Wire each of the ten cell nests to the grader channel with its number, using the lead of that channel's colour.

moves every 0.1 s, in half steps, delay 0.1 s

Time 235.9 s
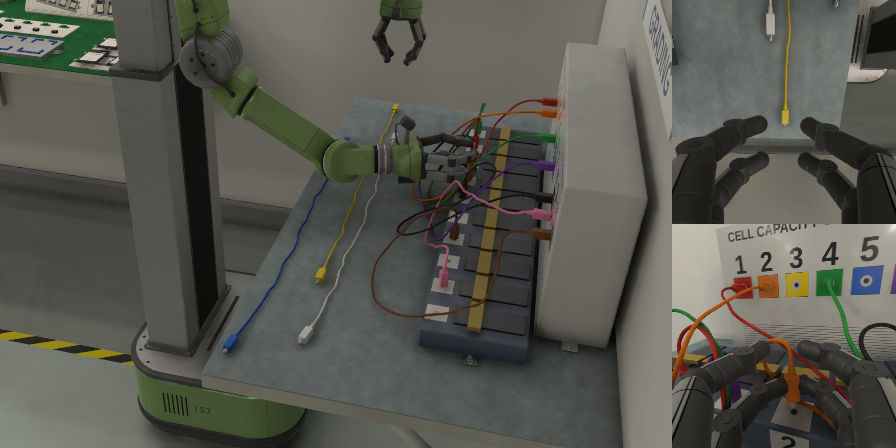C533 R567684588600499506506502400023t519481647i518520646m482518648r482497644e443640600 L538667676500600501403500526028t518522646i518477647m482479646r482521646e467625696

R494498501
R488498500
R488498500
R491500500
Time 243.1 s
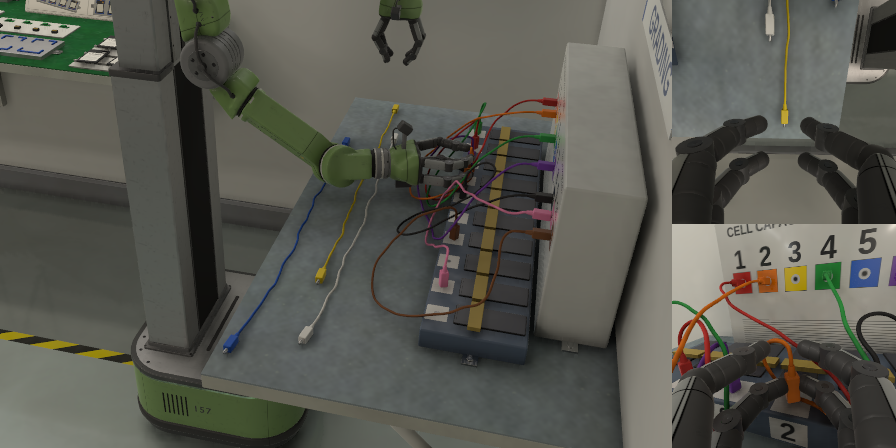C533 R565686588600499506506503400023t519481647i518520646m482518648r482497644e444640600 L538667676500600501403500526028t518522646i518477647m482479646r482521646e467625696

R498502501500500500500
hold
hold
R498488501
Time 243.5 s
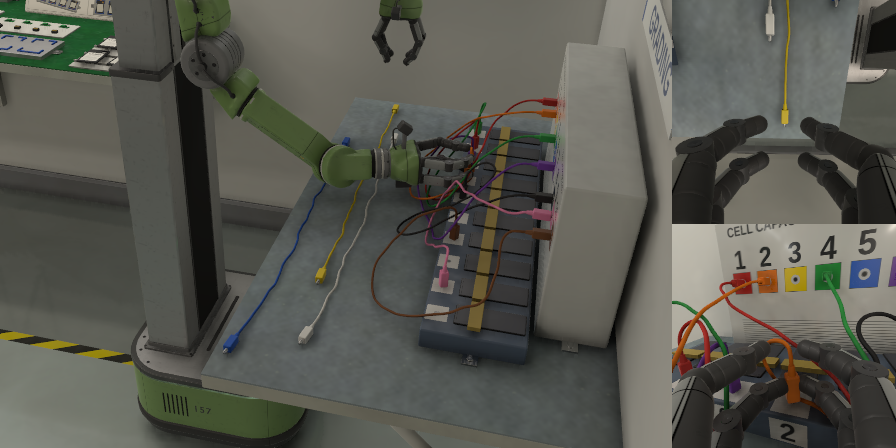C533 R565686588600498506506503400023t519481647i518520646m482518648r482497644e444640600 L538667676500600501403500526028t518522646i518477647m482479646r482521646e467625696

R498474501
R501456502500500500500
R498442501499500498500
R487448501
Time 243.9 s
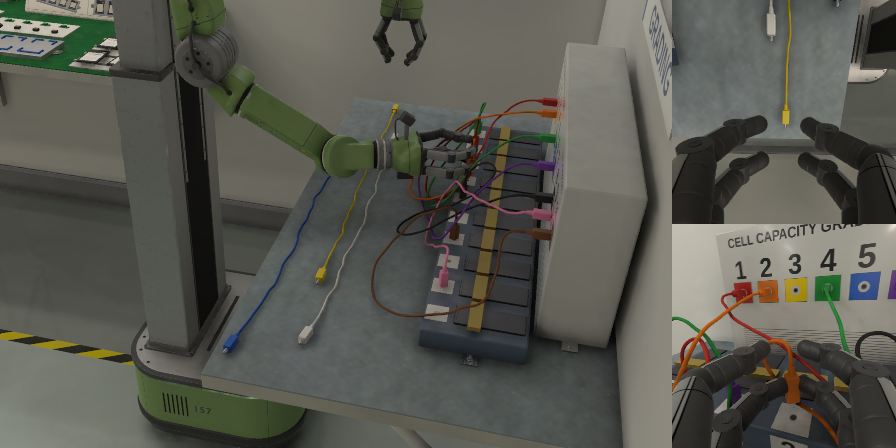C533 R566680588600499506506503400023t519481647i518520646m482518648r482497644e441639601 L538667676500600501403500526028t518522646i518477647m482479646r482521646e467625696

R481452499
R474470499
R469492499
R471514498
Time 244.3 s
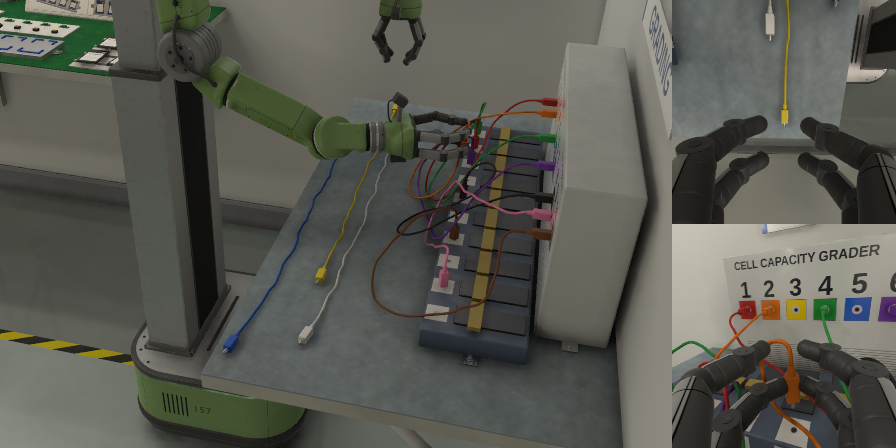C533 R561672588600499506506502400023t519481647i518520646m482518648r482497644e434638603 L538667676500600501403500526028t518522646i518477647m482479646r482521646e467625696

R477532499
R486544499
R496546500
R503534501
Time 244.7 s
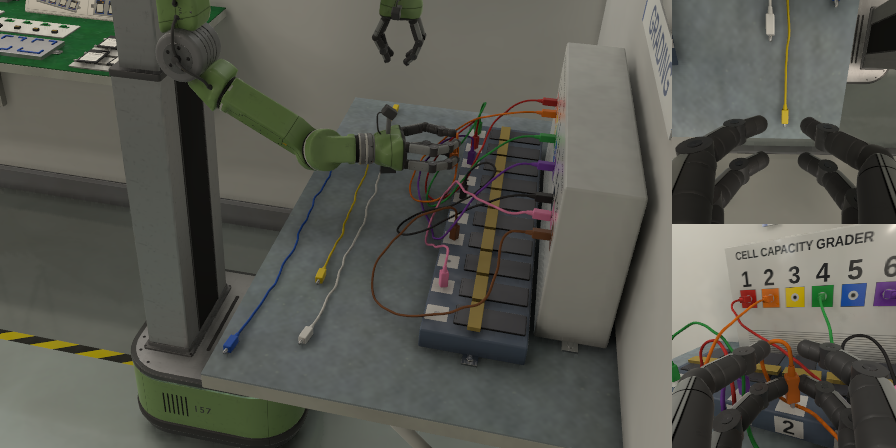C533 R557680587600499506506502400023t519481647i518520646m482518648r482497644e433638603 L538667676500600501403500526028t518522646i518477647m482479646r482521646e467625696

R510522501
R520512503
R527504503
R531500503
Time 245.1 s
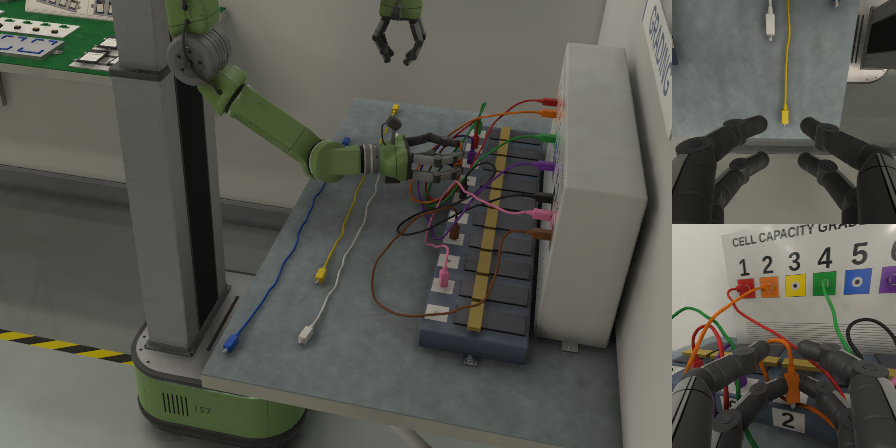C533 R561684588600498506506502400023t519481647i518520646m482518648r482497644e438639602 L538667676500600501403500526028t518522646i518477647m482479646r482521646e467625696

R531500503
R526500501
R516500500
R503498501
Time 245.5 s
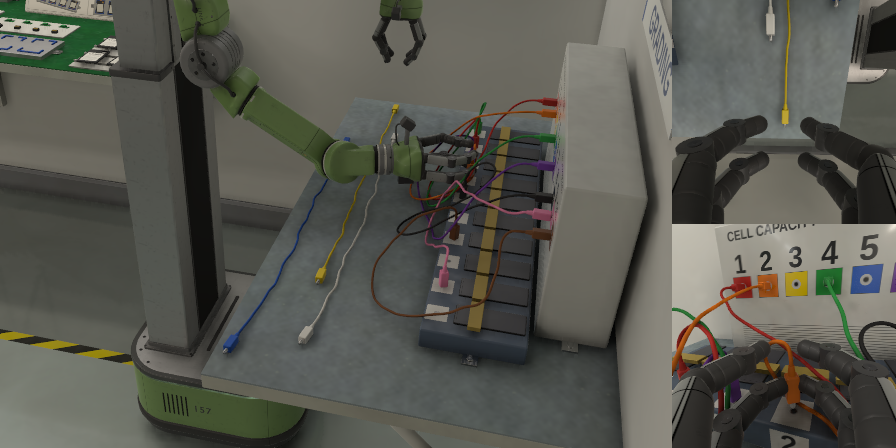C533 R567684588600498506506502400023t519481647i518520646m482518648r482497644e444639600 L538667676500600501403500526028t518522646i518477647m482479646r482521646e467625696

R492500502
R487500501
R487498501
hold
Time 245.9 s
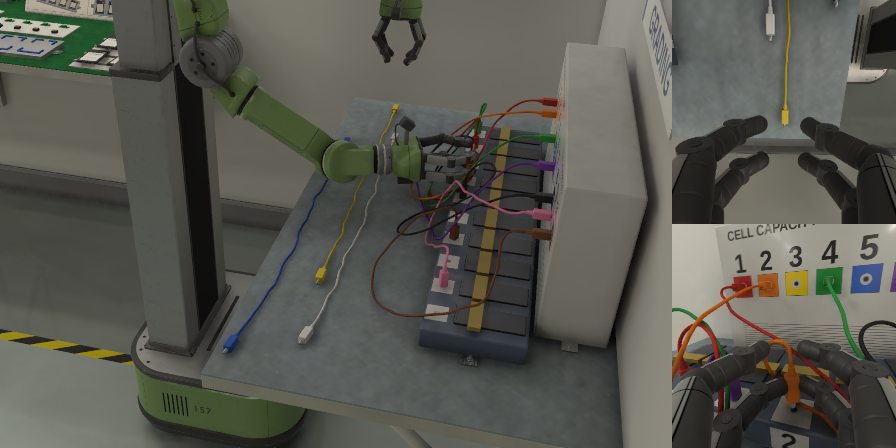C533 R566685588600499506506502400023t519481647i518520646m482518648r482497644e443639600 L538667676500600501403500526028t518522646i518477647m482479646r482521646e467625696

R497498499
R499502498
R498504501
R497506502
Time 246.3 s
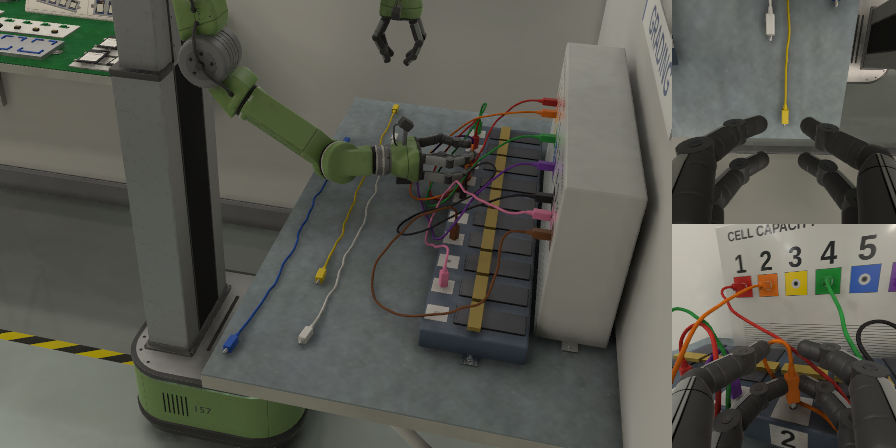C533 R565685588600499506506502400023t519481647i518520646m482518648r482497644e443639600 L538667676500600501403500526028t518522646i518477647m482479646r482521646e467625696

R496506500
R496504500499500503500
hold
hold
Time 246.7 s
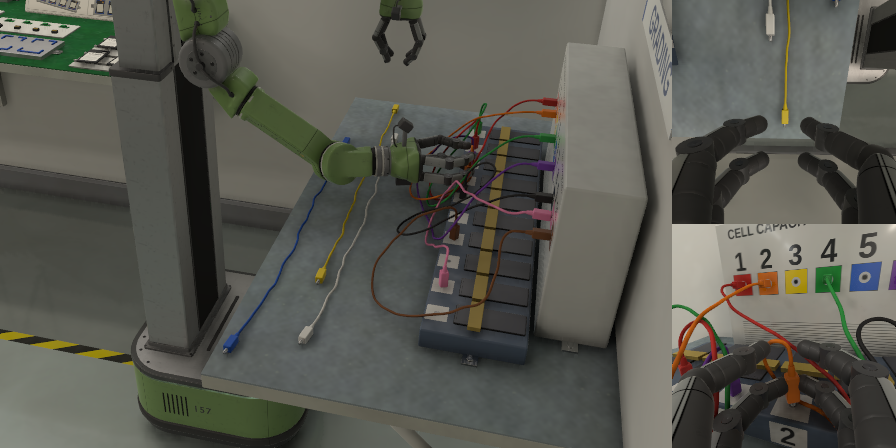C533 R565685588600499506506502400023t519481647i518520646m482518648r482497644e443639600 L538667676500600501403500526028t518522646i518477647m482479646r482521646e467625696

R496510500
R496518500501500502500
R494520501502500503500
R491522500
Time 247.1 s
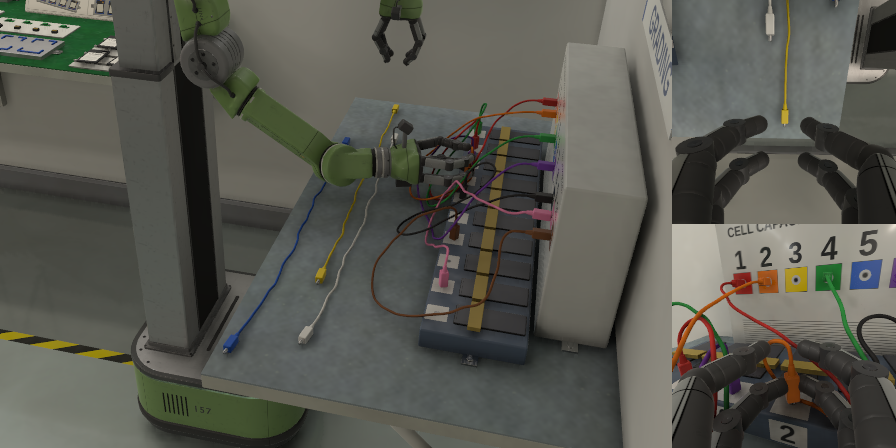C533 R565686588600499506506502400023t519481647i518520646m482518648r482497644e444639600 L538667676500600501403500526028t518522646i518477647m482479646r482521646e467625696

R493522499500500504500
R496520500
hold
R498518501
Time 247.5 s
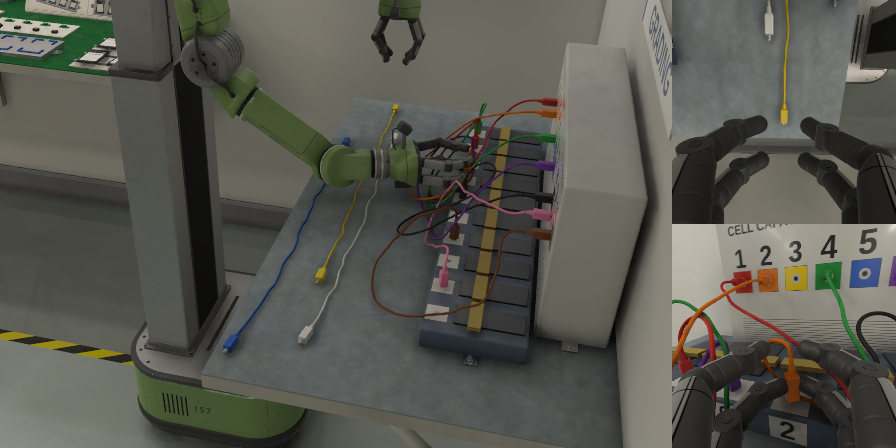C533 R565687588600499506506502400023t519481647i518520646m482518648r482497644e445639600 L537667676500600501403500526028t518522646i518477647m482479646r482521646e467625696

R498510501501500502500
R498502501
hold
R500502500502500499500
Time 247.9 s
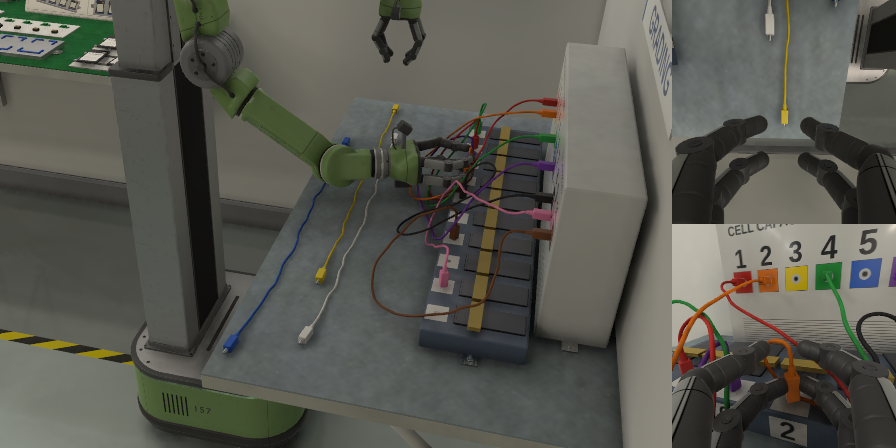C533 R565687588600499506506502400023t519481647i518520646m482518648r482497644e444640600 L538667676500600501403500526028t518522646i518477647m482479646r482521646e467625696

R498502501
hold
hold
R498504501499500503500
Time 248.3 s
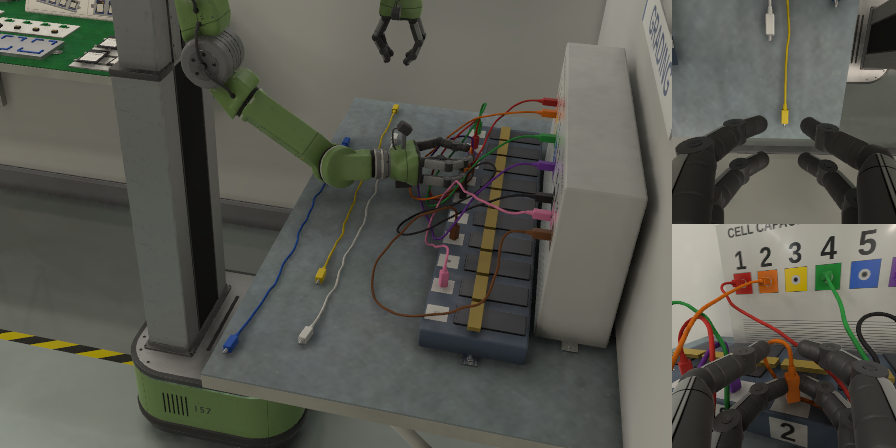C533 R565686588600498506506502400023t519481647i518520646m482518648r482497644e444640600 L538667676500600501403500526028t518522646i518477647m482479646r482521646e467625696

R498504501499498503500
R497504499499490503500
R496506498501480502500
R498506497501474502500
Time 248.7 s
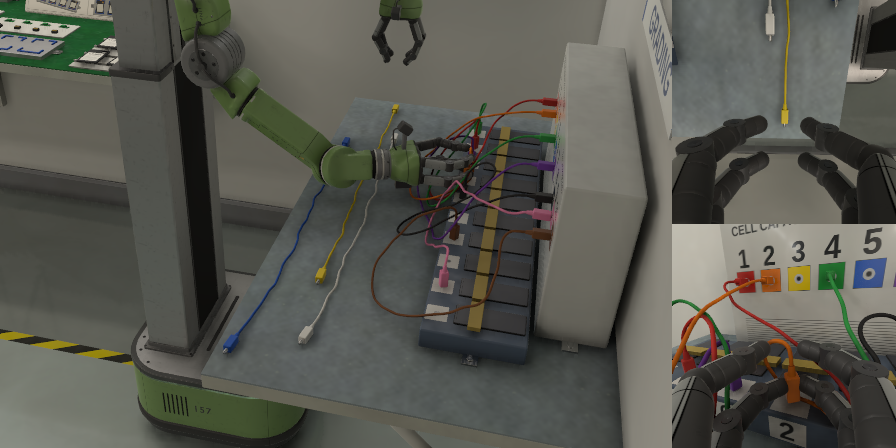C533 R565686588599499511511501401023t519481647i518520646m482518648r482497644e445639600 L538667676500600501403500526028t518522646i518477647m482479646r482521646e467625696

R498508497501478502500
R497508499499496503500
R498510504499514503500
R497510506501522502500
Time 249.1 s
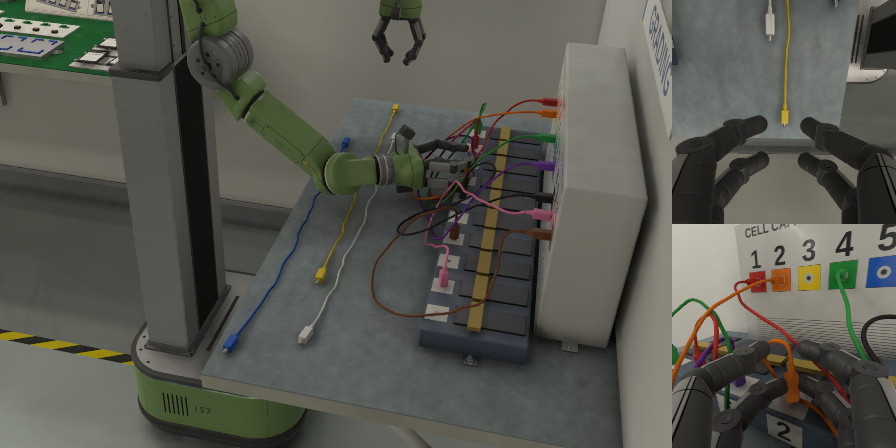C533 R565686587598499519519502402023t519481647i518520646m482518648r482497644e448639598 L538667676500600501403500526028t518522646i518477647m482479646r482521646e467625696

R496510505501522502500
R497512502499506503500
R497512499500486504500
R495514496502476503500
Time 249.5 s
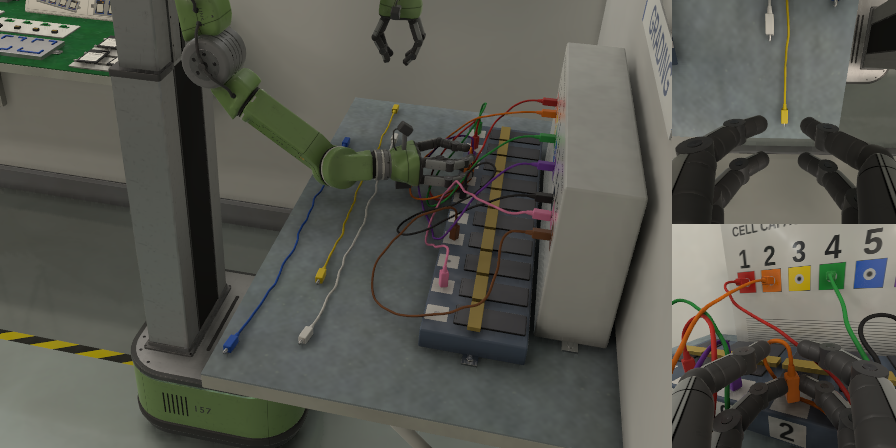C533 R565686588599499511511501401023t519481647i518520646m482518648r482497644e445639599 L538667676500600501403500526028t518522646i518477647m482479646r482521646e467625696

R495514496502478503500
R496516500500494504500
R498516504499514503500
R497516506499524503500
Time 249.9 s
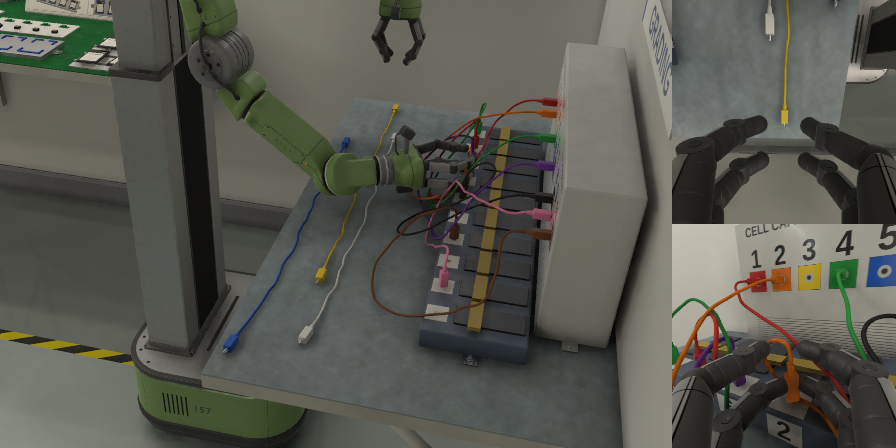C533 R565687587598499520520502402023t519481647i518520646m482518648r482497644e449639598 L538667676500600501403500526028t518522646i518477647m482479646r482521646e467625696

R497518506500524504500
R494520506500514504500
R492522502500506504500
R494522501
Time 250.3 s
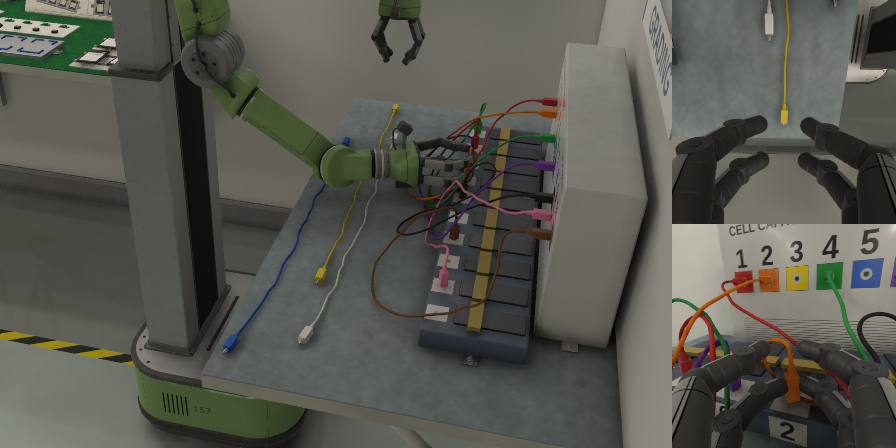C533 R565687588600499507507501400023t519481647i518520646m482518648r482497644e445639599 L537667676500600501403500526028t518522646i518477647m482479646r482521646e467625696

R497520502
hold
R498518501
R498510501502500503500
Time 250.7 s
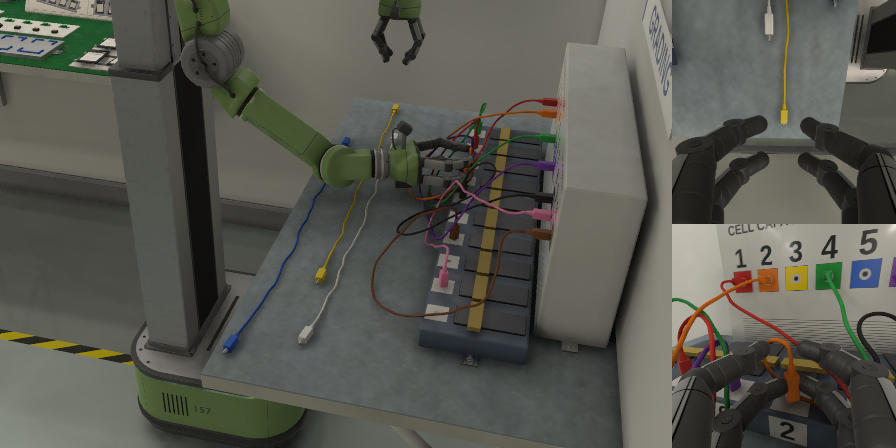C533 R565687588600499506506501400023t519481647i518520646m482518648r482497644e445640599 L537667676500600501403500526028t518522646i518477647m482479646r482521646e467625696

R498502501503500501500
hold
R499502503
hold
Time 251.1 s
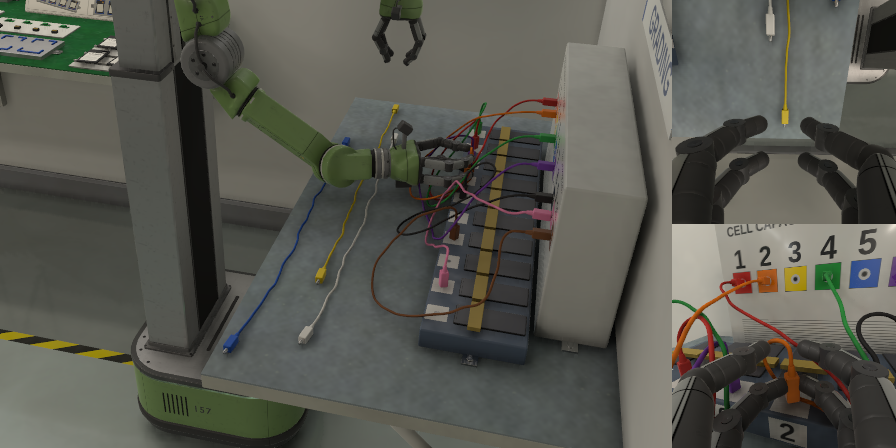C533 R565686588600499506506502400023t519481647i518520646m482518648r482497644e444640600 L538667676500600501403500526028t518522646i518477647m482479646r482521646e467625696

hold
R498502501
hold
hold
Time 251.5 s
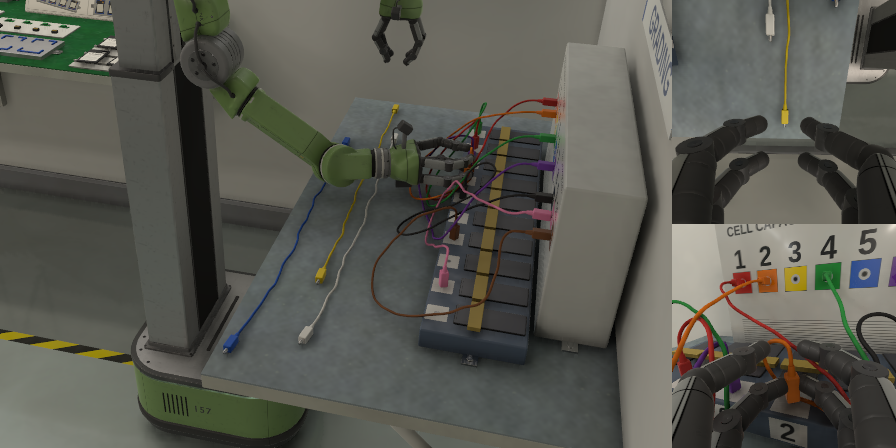C533 R565686588600499506506502400023t519481647i518520646m482518648r482497644e444639600 L538667676500600501403500526028t518522646i518477647m482479646r482521646e467625696

hold
R496504500501498502500
R495504499501490502500
R494504497501480502500
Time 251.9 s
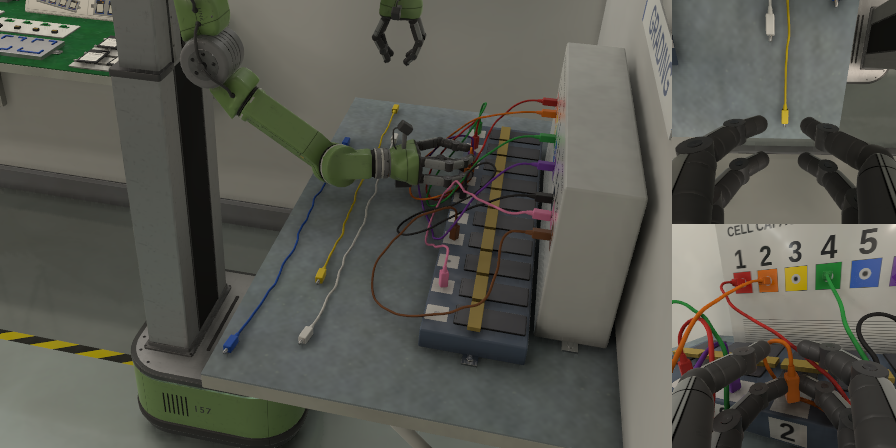C533 R565686588600499507507502400023t519481647i518520646m482518648r482497644e444639600 L538667676500600501403500526028t518522646i518477647m482479646r482521646e467625696

R494506497501474502500
R494508497501476502500
R493508499499494503500
R493508504499514503500
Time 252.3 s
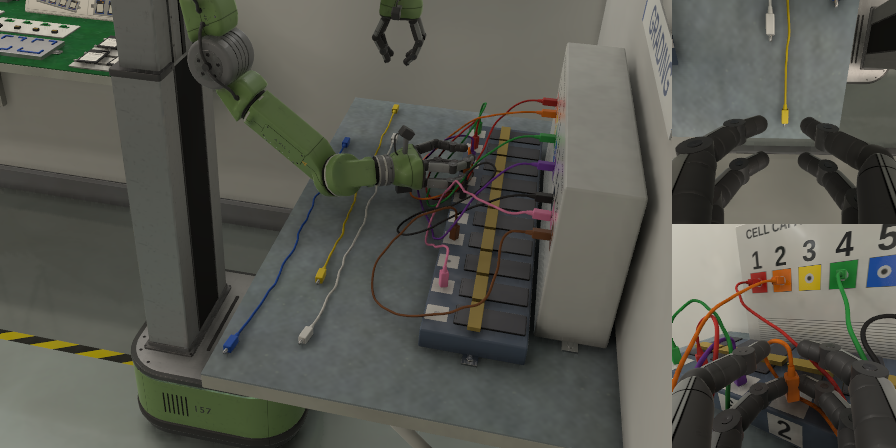C533 R565686587597499522522502403023t519481647i518520646m482518648r482497644e448639598 L538667676500600501403500526028t518522646i518477647m482479646r482521646e467625696

R494510506501524502500
R494510506502522503500
R493512504500506504500
R493512499499486503500
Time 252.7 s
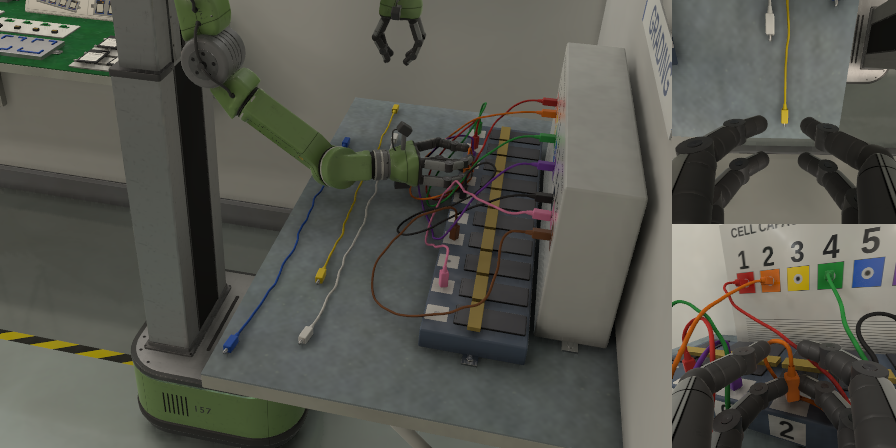C533 R565686588600499509509503400023t519481647i518520646m482518648r482497644e445639600 L538667676500600501403500526028t518522646i518477647m482479646r482521646e467625696

R493512495499476503500
R494514497500478504500
R494514501502496503500
R493514504502514503500
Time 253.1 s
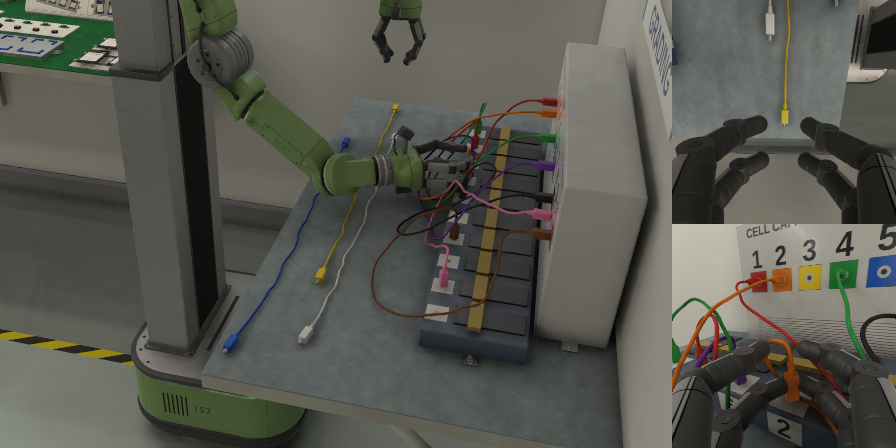C533 R564687587598499522522502402023t519481647i518520646m482518648r482497644e448639598 L538667676500600501403500526028t518522646i518477647m482479646r482521646e467625696

R494516506500522504500
R494516506500524504500
R494520506501516506500
R493522504
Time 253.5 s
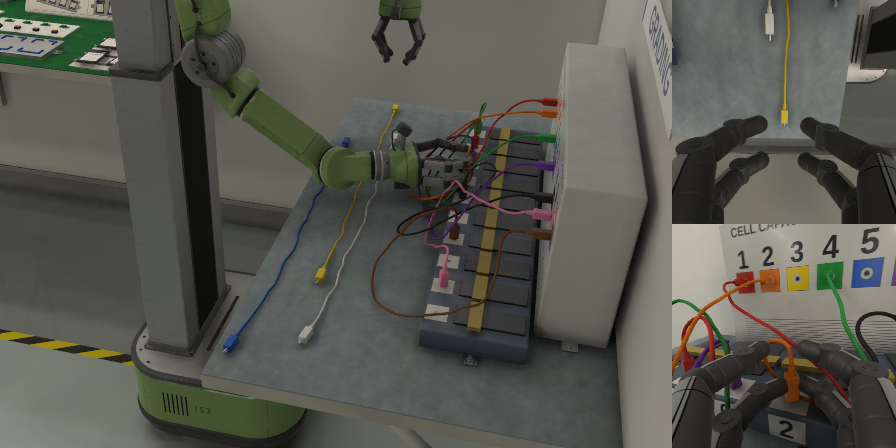C533 R565687588600499507507502400023t519481647i518520646m482518648r482497644e445639599 L538667676500600501403500526028t518522646i518477647m482479646r482521646e467625696

R494522501
R495522503
R497522502
R497522502
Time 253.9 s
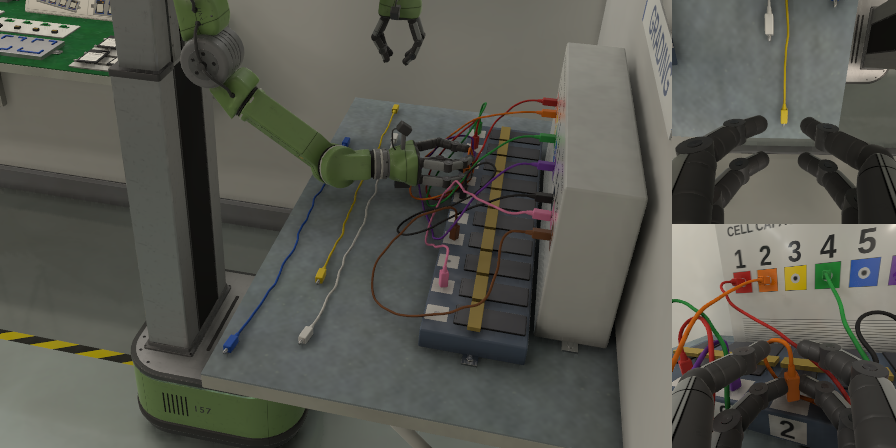C533 R565687588600499506506502400023t519481647i518520646m482518648r482497644e445639600 L537667676500600501403500526028t518522646i518477647m482479646r482521646e467625696

R497522502
R499520503
R499512503501500502500
R498502501
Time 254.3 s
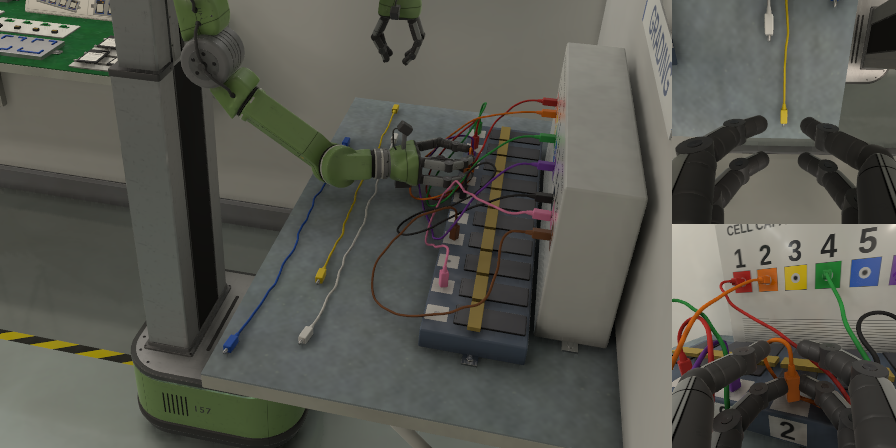C533 R565687588600499506506502400023t519481647i518520646m482518648r482497644e445639599 L537667676500600501403500526028t518522646i518477647m482479646r482521646e467625696

hold
R499502503502500499500
hold
R498502501
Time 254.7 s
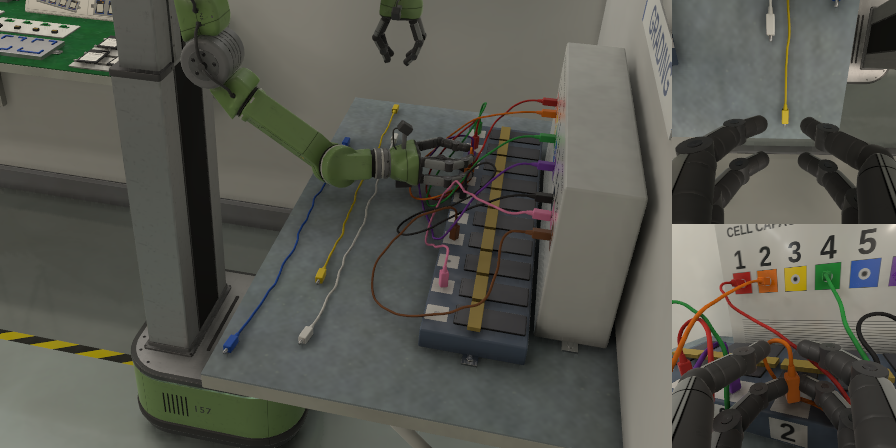C533 R565686588600498506506503400023t519481647i518520646m482518648r482497644e444639600 L538667676500600501403500526028t518522646i518477647m482479646r482521646e467625696

hold
hold
R499496503
R499490503
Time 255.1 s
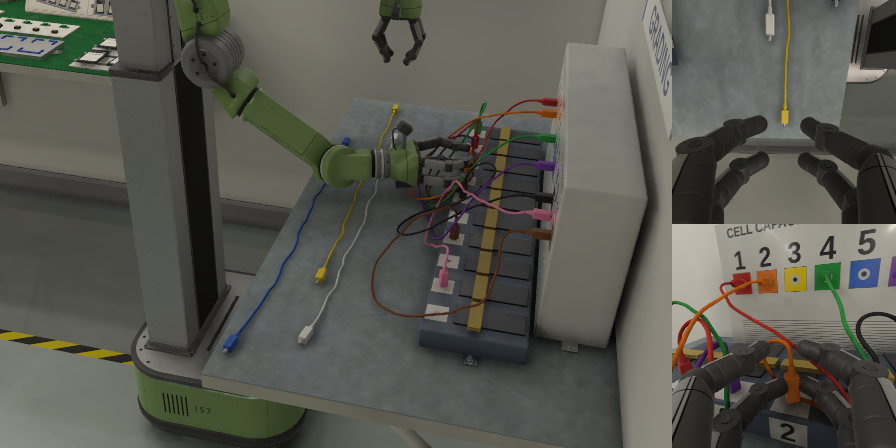C533 R565686588600498506506503400023t519481647i518520646m482518648r482497644e444639600 L538667676500600501403500526028t518522646i518477647m482479646r482521646e467625696

R499480503
R500468500500500500500
R500454500
R497460502e476500507
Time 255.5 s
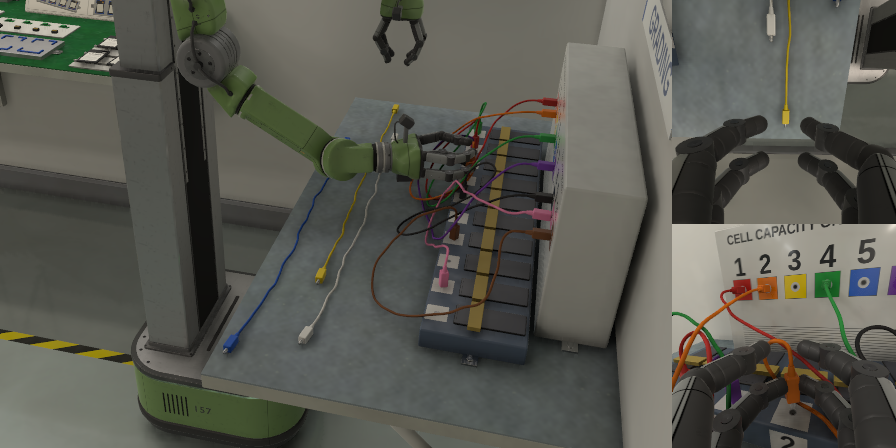C533 R566682588600499506506503400023t519481647i518520646m482518648r482497644e442639600 L538667676500600501403500526028t518522646i518477647m482479646r482521646e467625696

R504464500e486502503
R510470497e496500500
R513480495e503498498
R510492497e506500499
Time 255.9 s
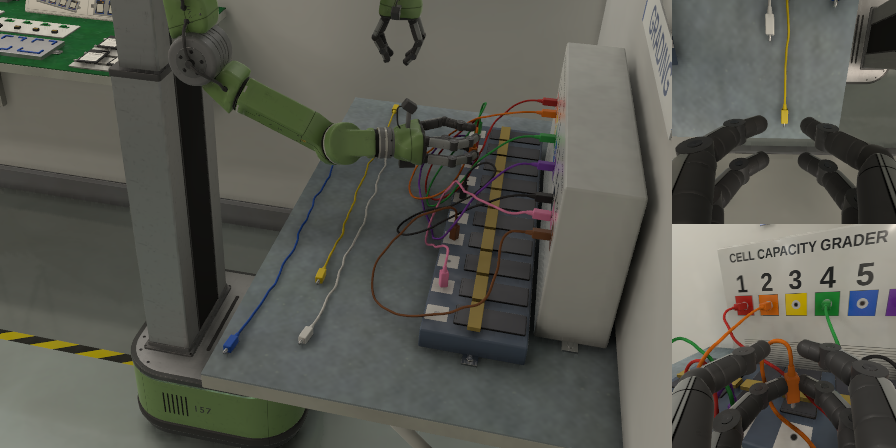C533 R567675588600499506506503400023t519481647i518520646m482518648r482497644e439639601 L538667676500600501403500526028t518522646i518477647m482479646r482521646e467626696

Re503502498
R500498500
hold
hold
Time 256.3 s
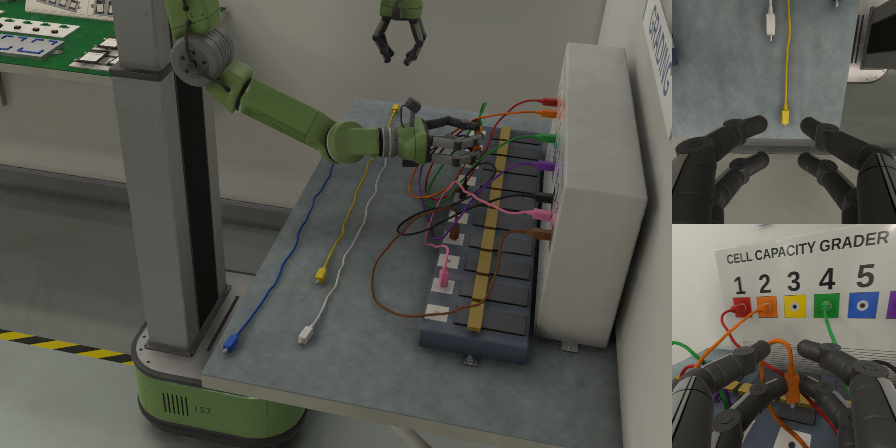C533 R568675587600499506506503400023t519481647i518520646m482518648r482497644e439639601 L538667676500600501403500526028t518522646i518477647m482479646r482521646e467626696

hold
hold
hold
hold
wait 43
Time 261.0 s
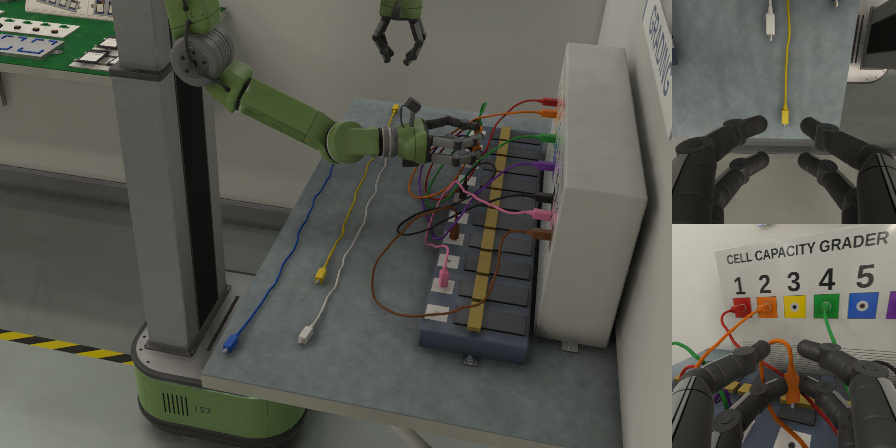C533 R568675587600499506506503400023t519481647i518520646m482518648r482497644e439639601 L538667676500600501403500526028t518522646i518477647m482479646r482521646e467626696

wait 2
R500506500
R502516499498500501500
R500526500
R498528501
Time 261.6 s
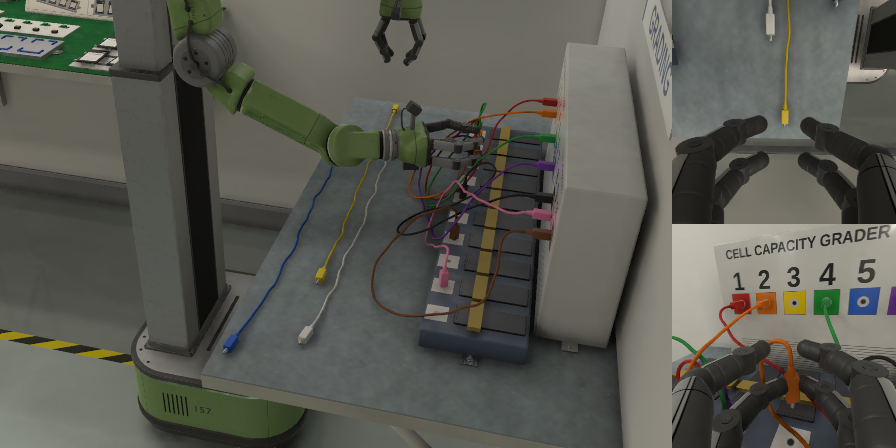C533 R568677587600500506506502400023t519481647i518520646m482518648r482497644e441639601 L538667676500600501403500526028t518522646i518477647m482479646r482521646e467626696

R498526501
R498526501
R500518500
R497512502
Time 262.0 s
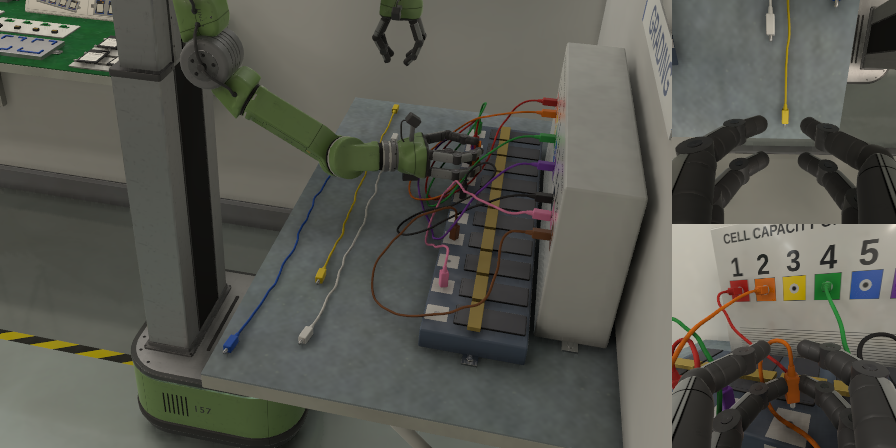C533 R568683587600500506506502400023t519481647i518520646m482518648r482497644e444640600 L538667676500600501403500526028t518522646i518477647m482479646r482521646e467626696

R490506503
R482502505
R478498506
R477498508
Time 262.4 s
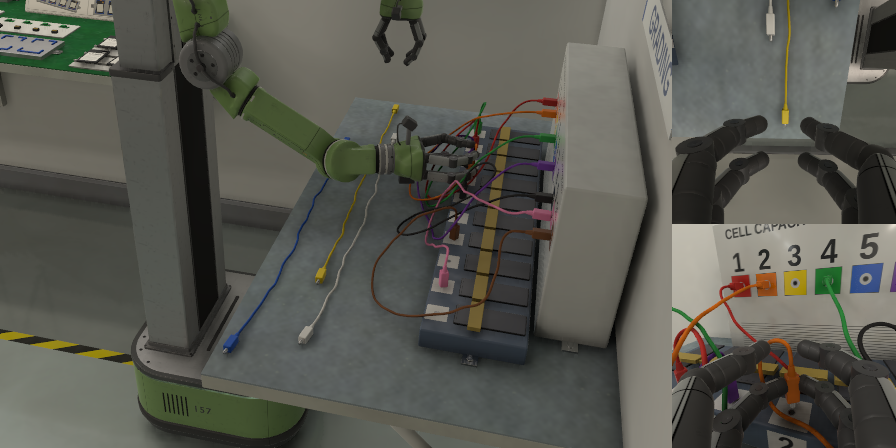C533 R566684588600500506506502400023t519481647i518520646m482518648r482497644e443640600 L538667676500600501403500526028t518522646i518477647m482479646r482521646e467626696

R480498509
R484498509
R488498507
R491500505
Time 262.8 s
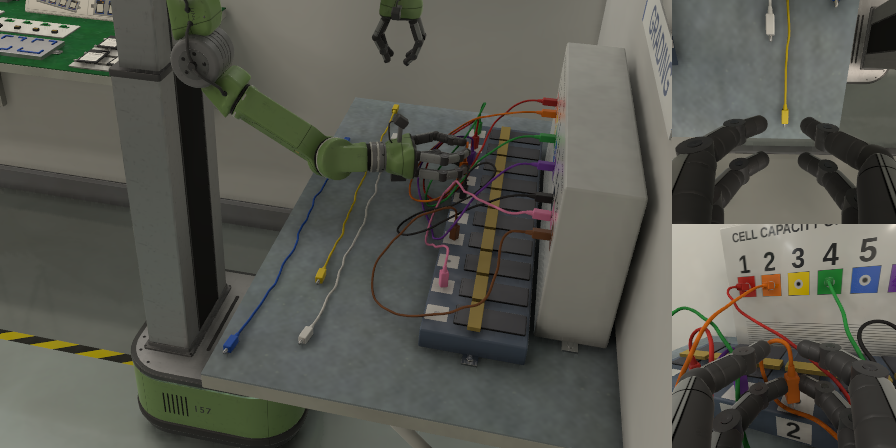C533 R563684589600500506506502400023t519481647i518520646m482518648r482497644e439640601 L538667676500600501403500526028t518522646i518477647m482479646r482521646e467626696

R495498503
R498498501
R505498497
R510498494
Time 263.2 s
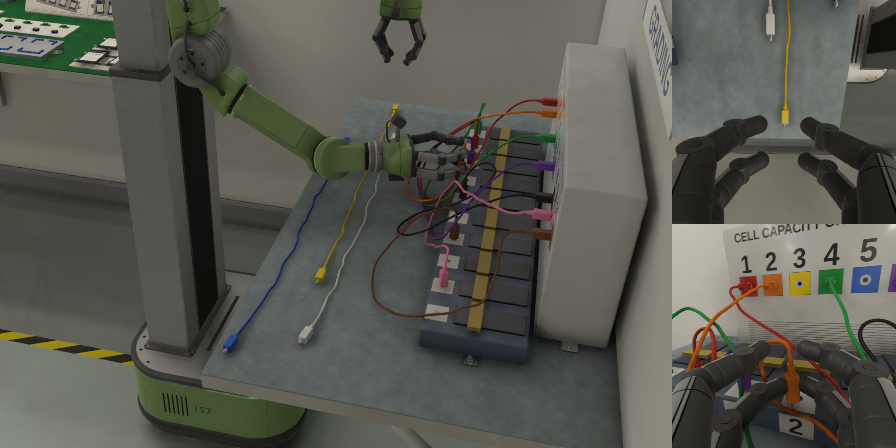C533 R562684590600500506506502400023t519481647i518520646m482518648r482497644e438640601 L538667676500600501403500526028t518522646i518477647m482479646r482521646e467626696

R514498492
R511500491
R506500494
hold
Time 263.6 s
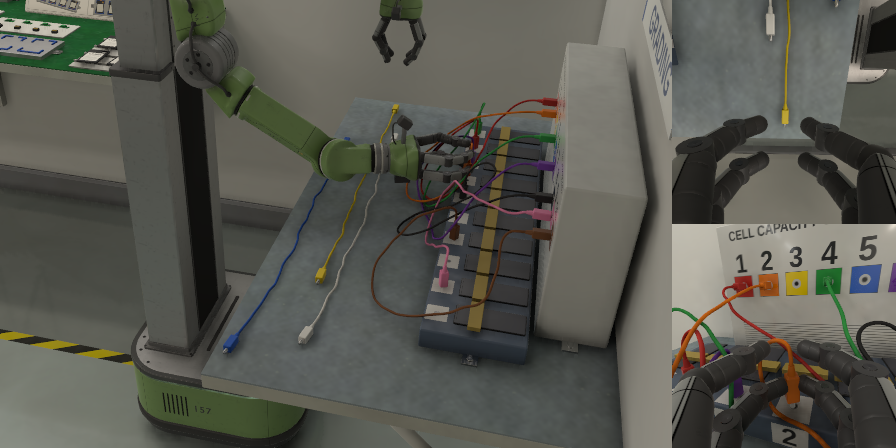C533 R565684588600500506506502400023t519481647i518520646m482518648r482497644e441640600 L538667676500600501403500526028t518522646i518477647m482479646r482521646e467626696

R498500501
R498504501
R496506500
R494506501
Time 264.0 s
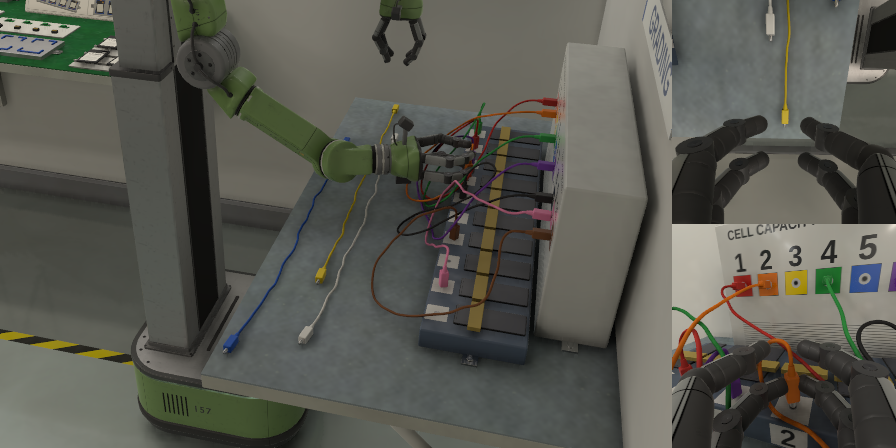C533 R565685588600499506506502400023t519481647i518520646m482518648r482497644e442640600 L538667676500600501403500526028t518522646i518477647m482479646r482521646e467626696

R494504501
hold
hold
R496510500500500504500
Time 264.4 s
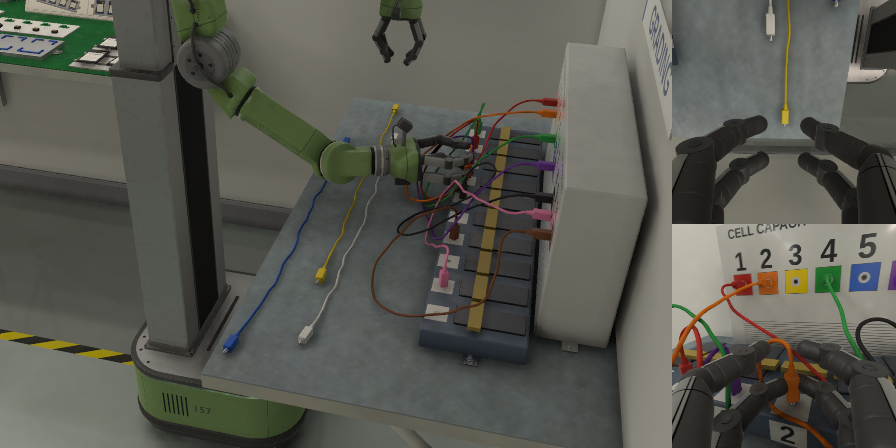C533 R565685588600499506506502400023t519481647i518520646m482518648r482497644e442640600 L538667676500600501403500526028t518522646i518477647m482479646r482521646e467626696

R496516500499500507500
R494520501499500507500
R492522502
hold
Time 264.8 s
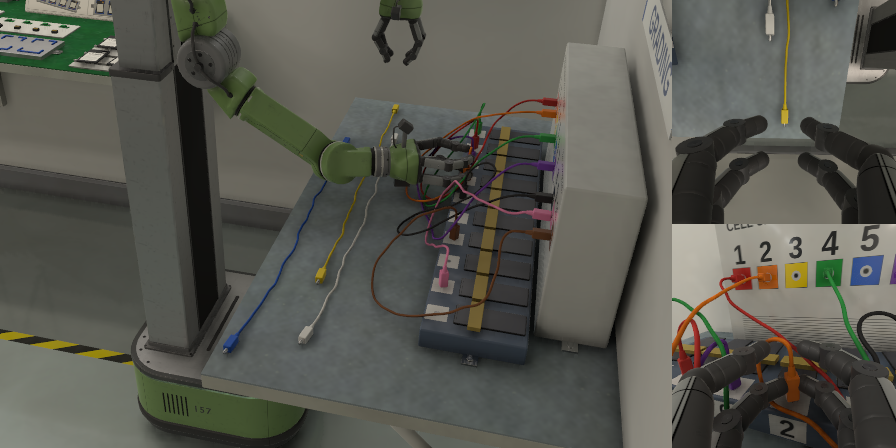C533 R565687588600502506506501400023t519481647i518520646m482518648r482497644e443640600 L538667676500600501403500526028t518522646i518477647m482479646r482521646e467626696

R494514501
R494514501
R497512502
R497506502501500502500
